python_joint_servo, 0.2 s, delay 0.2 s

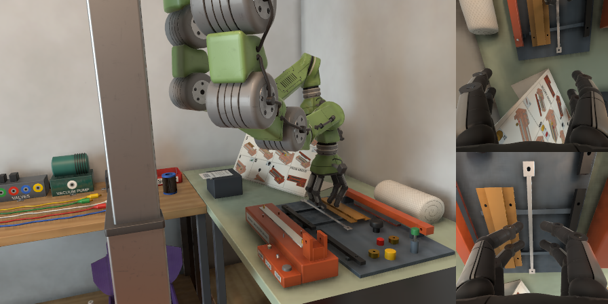R joints -42 5 47 41 143 114 2, 437 121 61, 0 0 -100, -100 -5 0, 26, tips 18 -21 146, 18 21 146, -18 21 146, -18 -21 147. L joints 20 -4 62 59 127 151 94, 518 318 205, 9 -12 -99, -99 12 -10, 126, tips 18 74 147, 18 -74 147, -18 -74 147, -18 74 147. Torso joints 811. Base. Camera -115 -852 472, 25 94 -22, 96 -27 -6
right.servo_j([-0.728, 0.080, 0.825, 0.720, 2.493, 1.982, 0.027])
right.gripper.move(0.026)
right.move_thumb(0.018, -0.021, 0.146)
right.move_index(0.018, 0.021, 0.146)
right.move_middle(-0.018, 0.021, 0.146)
right.move_ring(-0.018, -0.021, 0.147)
left.servo_j([0.348, -0.072, 1.080, 1.032, 2.209, 2.635, 1.645])
left.gripper.move(0.126)
left.move_thumb(0.018, 0.074, 0.147)
left.move_index(0.018, -0.074, 0.147)
left.move_middle(-0.018, -0.074, 0.147)
left.move_ring(-0.018, 0.074, 0.147)
torso.move(0.811)
base.move(0.000, 0.000, 0.000)

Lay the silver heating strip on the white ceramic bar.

right.servo_j([-0.729, 0.108, 0.787, 0.706, 2.508, 1.946, 0.052])
right.move_index(0.018, 0.020, 0.146)
right.move_ring(-0.018, -0.022, 0.146)
left.servo_j([0.349, -0.070, 1.079, 1.030, 2.210, 2.636, 1.644])
